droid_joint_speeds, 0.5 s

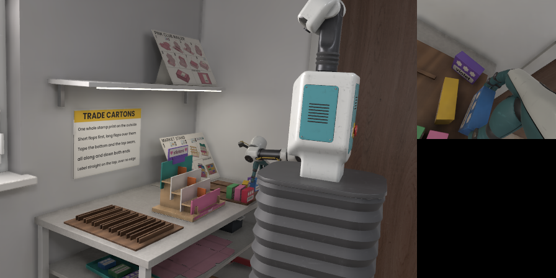R joints 10 45 65 7 -73 94, 370 -690 102, 14 -3 -99, -19 -98 0, 80, tips 15 -2 125, 23 93 126, 7 93 125, -10 42 57, -22 41 51. Torso joints 451. Base. Camera -170 1167 575, 40 -90 -15, -91 -42 6

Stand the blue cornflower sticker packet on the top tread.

[-0.02, 0.10, 0.25, 0.09, -0.24, 0.01, 0.32, 0.000, 0.000, 0.000, 0.000, 0.000, 0.000, 0.000, 0.000, 0.000, 0.000, 0.000, 0.000, 0.000, 0.000, 0.000, 0.000, 0.000, 0.000, 0.000]
